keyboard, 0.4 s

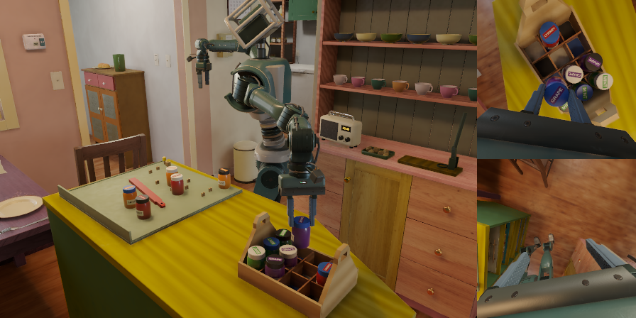R -193 323 2072, 0 100 0, 22 0 97, 110. L 156 487 857, 1 98 -21, -100 0 -5, 43. Base. Camera 624, 0 34 94, 100 1 0

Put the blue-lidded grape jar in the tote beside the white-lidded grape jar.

L> d1 f9 i1 x10
